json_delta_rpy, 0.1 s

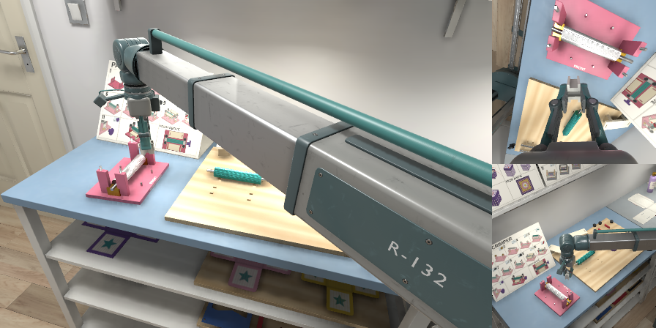R 737 -527 153, -1 0 -100, 45 -89 0, 20. Base. Camera 325 109 529, 17 -84 -52, -97 -23 5

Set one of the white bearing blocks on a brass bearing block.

{"arm": {"position": {"x": 12.5, "y": 12.4, "z": 1.6}, "rotation": {"roll": 0.0, "pitch": 0.0, "yaw": -4.0}, "grip": 0.00}}
